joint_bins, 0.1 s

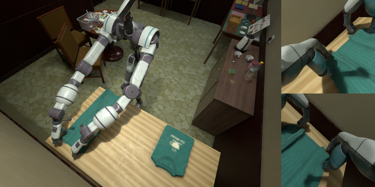R joints 82 5 -53 26 48 -44 1, 1017 -88 834, 1 -1 -100, 97 26 0, 50, tips 21 23 153, 30 93 154, 6 93 155. L joints 82 10 -59 32 52 -45 5, 1009 117 830, 0 0 -100, -97 25 0, 50, tips 21 -23 153, 30 -93 155, 6 -94 154. Torso joints 518. Base. Camera 980 610 2012, -50 -25 -83, -50 86 5

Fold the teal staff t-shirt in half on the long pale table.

128 128 128 128 128 128 128 107 128 128 128 128 128 128 128 128 128 128 128 128 127 128 129 127 107 128 128 128 128 128 128 128 128 128 128 128 128 128
